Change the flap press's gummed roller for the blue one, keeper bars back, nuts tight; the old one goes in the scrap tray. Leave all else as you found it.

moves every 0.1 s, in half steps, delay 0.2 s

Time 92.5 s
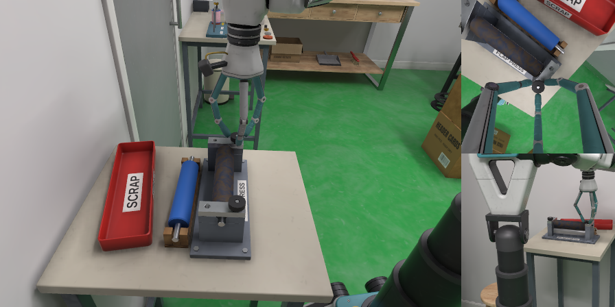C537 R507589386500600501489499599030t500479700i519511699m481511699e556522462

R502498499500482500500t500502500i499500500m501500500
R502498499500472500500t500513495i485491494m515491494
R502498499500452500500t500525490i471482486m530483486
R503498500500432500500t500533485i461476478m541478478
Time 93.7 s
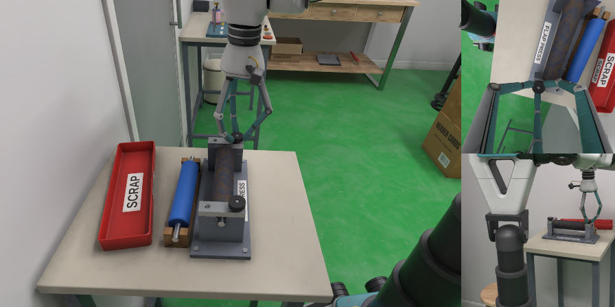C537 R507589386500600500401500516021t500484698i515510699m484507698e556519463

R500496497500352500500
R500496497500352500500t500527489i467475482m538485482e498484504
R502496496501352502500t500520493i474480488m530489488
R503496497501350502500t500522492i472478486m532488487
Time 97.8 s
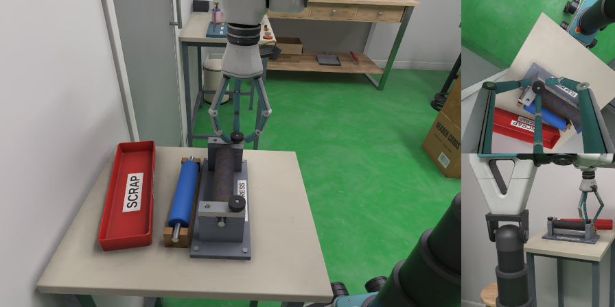C537 R506589386500600500495500400037t500475699i522513699m479513699e555515464

R502498499498650501500e505504503
R502498499498650501500
R502498499498648501500
R503496497500648500500
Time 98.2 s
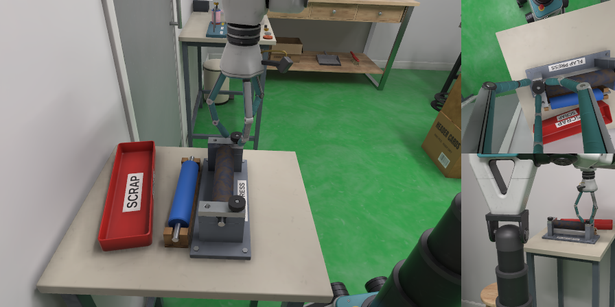C537 R507589386500600500422500437037t500475699i522513699m479513699e555517463

R503498497500648500500
R502498499500648500500
R502498499500648500500
R502498499500648500500e507510502
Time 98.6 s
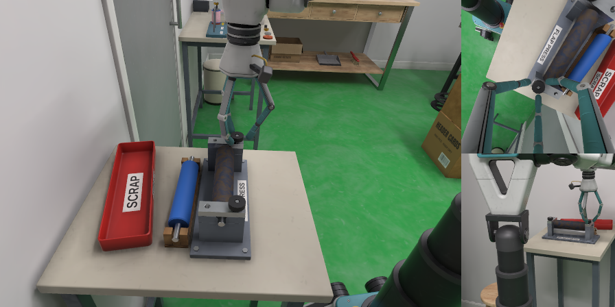C537 R507589386500600500401500515037t500475699i522513699m479513699e555518463

R503498497500648500500
R503498497500648500500
R503496497500640500500
R503496497500602500500
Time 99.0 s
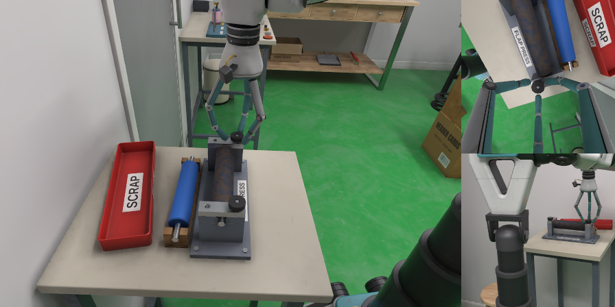C537 R506589386500600500445500583037t500475699i522513699m479513699e556520463

hold
R503498497501522502500
hold
hold
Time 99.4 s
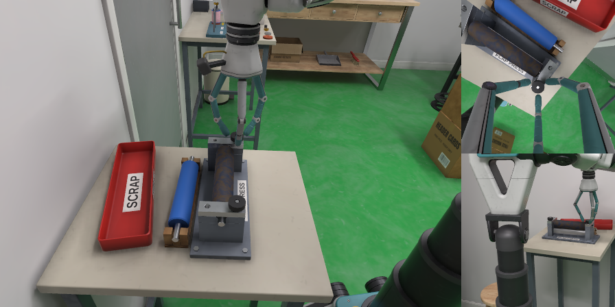C537 R506589386500600500496500600037t500475699i522513699m479513699e556523462

R502498499
R502498499500498500500t500503500i496498500m503498500
R502498499500494500500
R502498499500492500500t500503500i496498500
R502498499500490500500t500503500i496498500m503498500
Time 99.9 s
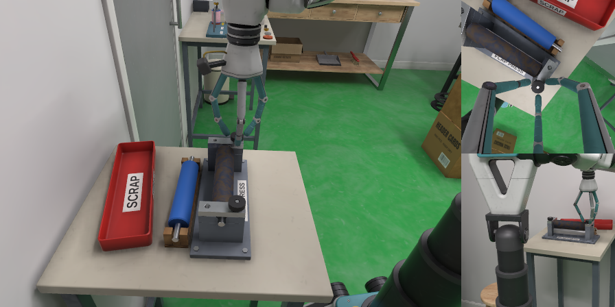C537 R507589386500600501498499600036t500476699i521512699m479513699e556523462

R502498499500490500500t500503501i496498501m503498501
R502496499500488500500t500503500i496498500e504490507
R503496497500466500500t500499500i499499500m500499500
R503498497500424500500t500507497i490494496m510494496
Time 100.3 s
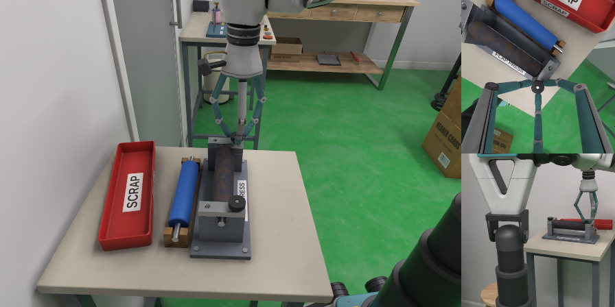C537 R506589386500600500493500600027t500479699i516510700m483510699e556523462

R503498497500386500500t500515495i482489492m519490492
R503498497500362500500i482488492
R503496497500356500500i484487493m516491494
R503496497500352500500e501482507
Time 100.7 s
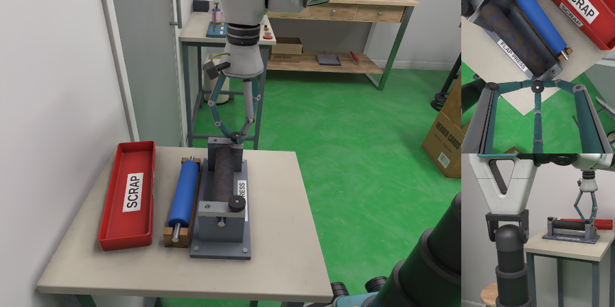C537 R506589386500600500460500592023t500481698i514510699m485508699e556521463

R504496499500352500500i484486493
R504496499500352500500t500514496i482485492m519489493
R504496499500352500500t500516494i479483490m521488491
R504496499500352500500t500518494i477481489m524486490
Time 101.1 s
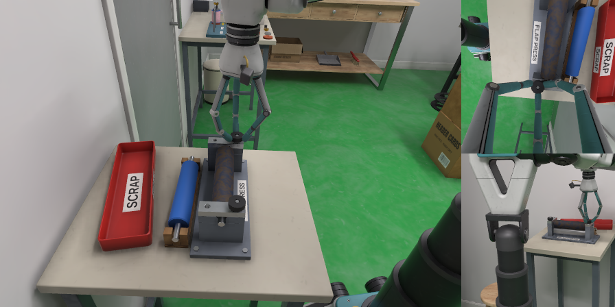C537 R506589386500600500406500533022t500481698i514510699m485509699e556519463

R504496499501352502500e501482507
R504496499501352502500
R504496499501352502500
R503496500503352500500
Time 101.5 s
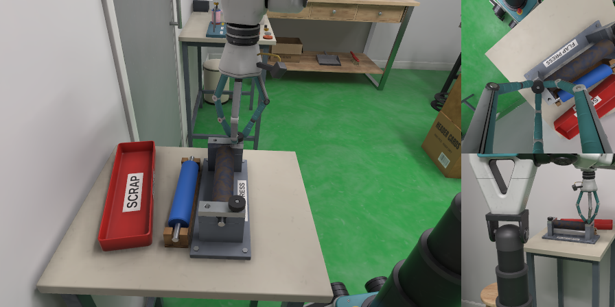C537 R506589386500600500412500453022t500482698i514511699m485509699e556517463

R503496500503352500500
R503496500503352500500
R503496500500352500500
R503496500500352500500i478480488e502484506
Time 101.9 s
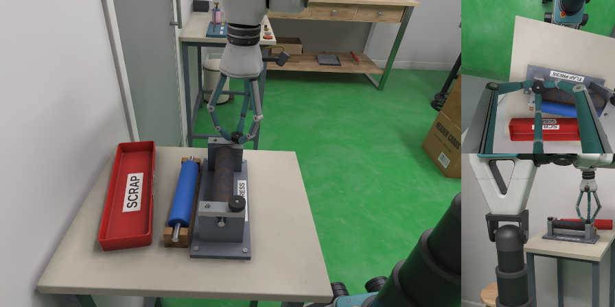C537 R506589386500600500476500403022t500482698i513511699m485509699e555515464

R501496502500352500500
R501496502501352502500
R501496502501352502500
R501496502501352502500
